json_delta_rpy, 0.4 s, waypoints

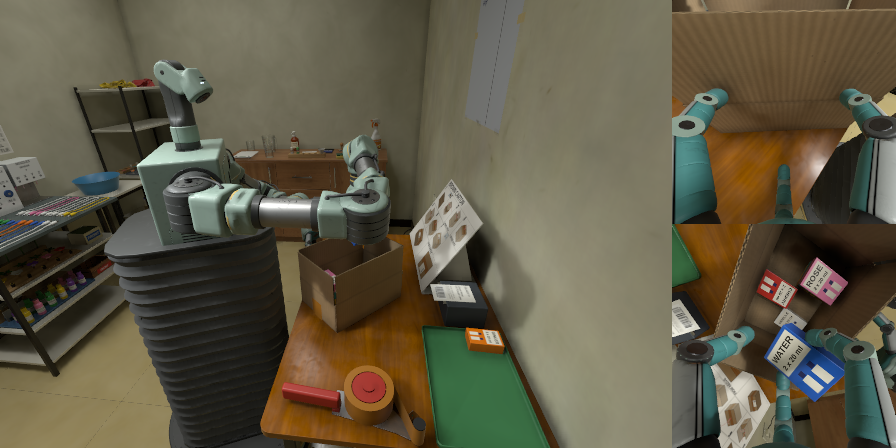R 461 -109 238, 0 0 -100, -35 94 0, 63, tips 0 -46 147, 32 17 147, -33 17 147. L 382 4 101, 26 -81 -53, -74 -52 43, 135, tips 0 75 147, 66 -38 146, -65 -38 147. Base. Camera 182 -881 662, 23 87 -44, 96 -27 -3

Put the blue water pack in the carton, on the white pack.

{"right": {"position": {"x": 17.7, "y": 9.4, "z": -125.3}, "rotation": {"roll": 0.1, "pitch": -0.1, "yaw": 0.0}, "grip": 0.34, "thumb": {"thumb_x": 0.0, "thumb_y": -0.1, "thumb_z": 0.0}, "index": {"index_x": -12.9, "index_y": -2.2, "index_z": -3.0}, "middle": {"middle_x": 13.1, "middle_y": -1.8, "middle_z": -2.9}}, "left": {"position": {"x": 0.0, "y": -0.3, "z": -0.1}, "rotation": {"roll": 0.1, "pitch": 0.0, "yaw": 0.0}, "thumb": {"thumb_x": 0.0, "thumb_y": 0.1, "thumb_z": 0.0}, "index": {"index_x": 0.4, "index_y": -0.7, "index_z": 0.3}, "middle": {"middle_x": -0.3, "middle_y": -0.3, "middle_z": -0.1}}, "base": {"forward": 0.1, "left": 0.0, "turn_left": 0.0}}
